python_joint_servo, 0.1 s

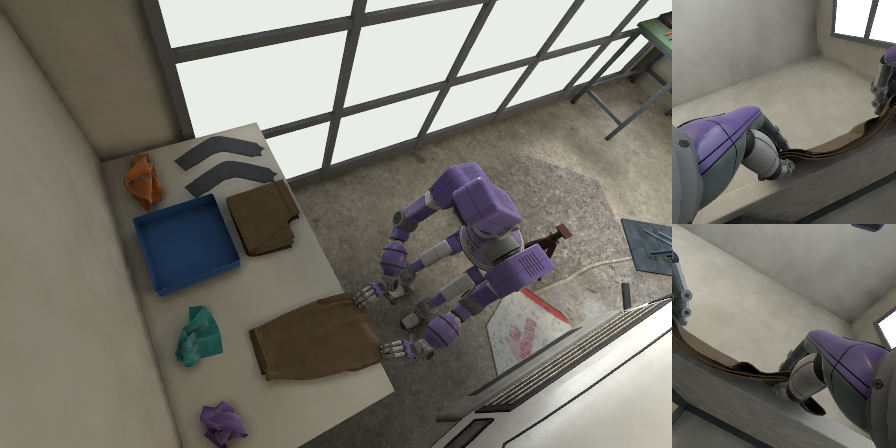R joints 46 14 -60 74 -119 -66 134, 538 1 2, 99 14 -8, 8 2 100, 5, tips 16 37 125, 21 56 126, 4 58 126, -13 56 122. L joints 28 -1 16 78 145 -57 -140, 537 191 1, 95 -30 -8, -8 3 -100, 6, tips 15 -36 124, 21 -57 125, 4 -57 125, -13 -57 121. Torso joints 367. Base. Camera 1005 236 1469, -33 -36 -87, -88 45 15
right.servo_j([0.798, 0.249, -1.051, 1.300, -2.083, -1.155, 2.346])
right.gripper.move(0.005)
right.move_thumb(0.016, 0.037, 0.125)
right.move_index(0.021, 0.056, 0.126)
right.move_middle(0.004, 0.058, 0.126)
right.move_ring(-0.013, 0.056, 0.122)
left.servo_j([0.487, -0.026, 0.281, 1.367, 2.537, -0.998, -2.448])
left.gripper.move(0.006)
left.move_thumb(0.015, -0.036, 0.124)
left.move_index(0.021, -0.057, 0.125)
left.move_middle(0.004, -0.057, 0.125)
left.move_ring(-0.013, -0.057, 0.121)
torso.move(0.367)
base.move(0.000, 0.000, 0.000)

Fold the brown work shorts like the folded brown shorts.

right.servo_j([0.797, 0.249, -1.052, 1.298, -2.085, -1.157, 2.349])
right.gripper.move(0.000)
right.move_thumb(0.017, 0.056, 0.118)
right.move_index(0.020, 0.044, 0.122)
right.move_middle(0.004, 0.053, 0.124)
right.move_ring(-0.013, 0.051, 0.122)
left.servo_j([0.486, -0.024, 0.280, 1.369, 2.534, -0.994, -2.448])
left.gripper.move(0.001)
left.move_thumb(0.017, -0.056, 0.117)
left.move_index(0.021, -0.046, 0.121)
left.move_middle(0.004, -0.051, 0.122)
left.move_ring(-0.013, -0.052, 0.121)
